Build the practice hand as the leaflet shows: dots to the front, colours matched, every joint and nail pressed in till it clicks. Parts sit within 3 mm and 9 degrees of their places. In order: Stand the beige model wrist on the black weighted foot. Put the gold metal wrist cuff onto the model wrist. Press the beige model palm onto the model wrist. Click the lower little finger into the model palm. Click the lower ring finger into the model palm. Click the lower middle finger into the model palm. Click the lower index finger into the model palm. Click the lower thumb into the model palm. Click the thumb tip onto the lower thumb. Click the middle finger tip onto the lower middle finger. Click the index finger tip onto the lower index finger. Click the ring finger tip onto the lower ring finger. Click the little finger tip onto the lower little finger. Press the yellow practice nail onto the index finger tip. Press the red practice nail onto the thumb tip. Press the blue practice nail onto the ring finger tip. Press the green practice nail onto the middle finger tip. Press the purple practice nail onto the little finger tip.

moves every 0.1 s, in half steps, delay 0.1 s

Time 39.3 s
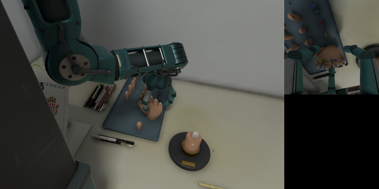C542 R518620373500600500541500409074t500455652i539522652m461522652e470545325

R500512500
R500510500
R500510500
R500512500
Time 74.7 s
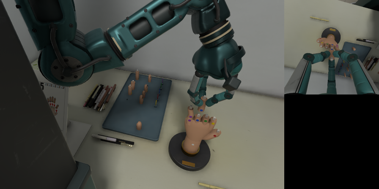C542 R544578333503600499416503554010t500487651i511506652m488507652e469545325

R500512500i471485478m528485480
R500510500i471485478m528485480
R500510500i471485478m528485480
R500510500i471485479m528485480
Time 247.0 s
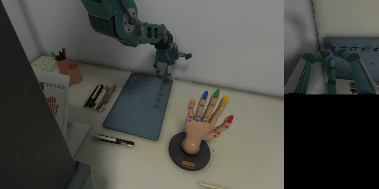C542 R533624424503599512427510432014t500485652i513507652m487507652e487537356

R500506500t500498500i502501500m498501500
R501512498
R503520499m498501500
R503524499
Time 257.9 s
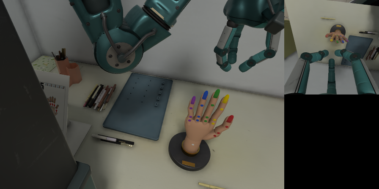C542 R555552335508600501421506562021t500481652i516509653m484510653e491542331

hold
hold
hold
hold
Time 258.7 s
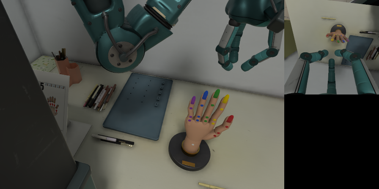C542 R555551335508600501421506562022t500481652i516509653m484510653e492542332

hold
hold
hold
hold
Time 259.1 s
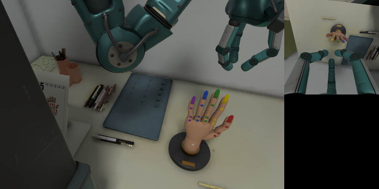C542 R555551335508600501421506562022t500481652i516509653m484510653e492542332

done
